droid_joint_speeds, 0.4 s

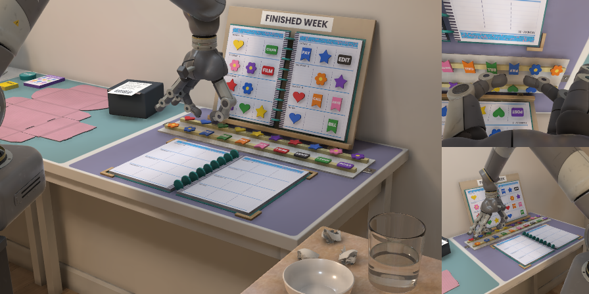R joints 21 40 -11 84 -8 66 -120, 610 -297 57, 1 2 -100, 41 91 2, 29, tips 0 -28 158, 30 124 158, 0 25 160, -30 124 158. Torso joints 724. Base. Camera -916 -667 589, 91 20 -36, 21 -98 -2

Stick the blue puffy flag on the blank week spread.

[0.02, 0.12, 0.03, 0.04, 0.07, -0.18, 0.05, 0.81, 0.000, 0.000, 0.000, 0.000, 0.000, 0.000, 0.000, 0.000, 0.000, 0.000, 0.000, 0.000, 0.000, 0.000, 0.000, 0.000]
